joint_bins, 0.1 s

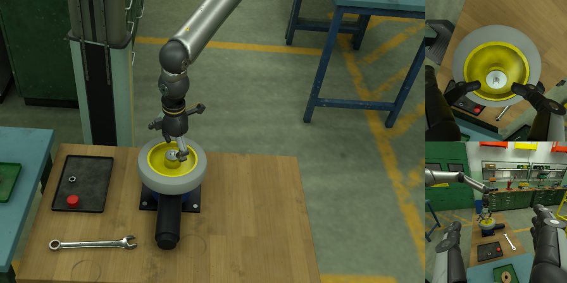R joints 48 48 -24 96 -65 42 139, 559 -124 552, 2 100 -7, 100 -1 8, 126, tips 0 -75 145, 23 74 147, 0 74 147, -23 74 147. L joints 92 68 -113 97 -71 -2 -20, 463 452 186, -3 2 -100, 75 66 -1, 50, tips 0 34 130, 23 -102 129, 0 -33 132, -23 -102 130. Torso joints 893. Camera 1364 672 1108, -72 -9 -69, -21 97 9

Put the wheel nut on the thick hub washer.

128 128 128 128 128 128 128 255 128 128 128 128 128 128 128 128 128 128 128 128 129 130 129 129 128 128 127 102 128 128 128 128 128 128 128 128 128 128 128 128 128
